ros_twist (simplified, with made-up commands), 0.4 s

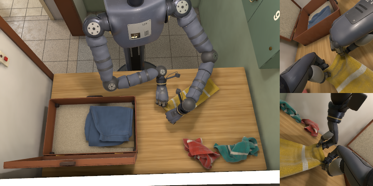R 433 72 69, 31 -6 -95, 93 -18 32, 0, tips 15 37 125, 21 53 126, 5 53 126, -13 48 122, -28 49 109. L 520 101 64, -2 22 -98, -10 97 22, 0, tips 14 -37 125, 21 -52 126, 3 -49 126, -12 -47 121, -28 -49 109. Base. Camera 809 -163 1402, -35 7 -94, 26 97 -2

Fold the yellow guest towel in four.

right_twist: {linear: {x: -0.013, y: 0.030, z: 0.082}, angular: {x: 0.00, y: 0.08, z: -0.05}}
right_gripper: {position: 0.000}
right_thumb: {thumb_x: 0.000, thumb_y: 0.000, thumb_z: 0.000}
right_index: {index_x: 0.000, index_y: 0.000, index_z: 0.000}
right_middle: {middle_x: 0.000, middle_y: 0.000, middle_z: 0.000}
right_ring: {ring_x: 0.000, ring_y: 0.000, ring_z: 0.000}
right_little: {little_x: 0.000, little_y: 0.000, little_z: 0.000}
left_twist: {linear: {x: -0.012, y: 0.031, z: 0.078}, angular: {x: -0.24, y: -0.01, z: -0.02}}
left_gripper: {position: 0.000}
left_thumb: {thumb_x: 0.000, thumb_y: 0.000, thumb_z: 0.000}
left_index: {index_x: 0.000, index_y: 0.000, index_z: 0.000}
left_middle: {middle_x: 0.000, middle_y: 0.000, middle_z: 0.000}
left_ring: {ring_x: 0.000, ring_y: 0.000, ring_z: 0.000}
left_little: {little_x: 0.000, little_y: 0.000, little_z: 0.000}
cmd_vel: {linear: {x: 0.000, y: 0.000}, angular: {z: 0.000}}
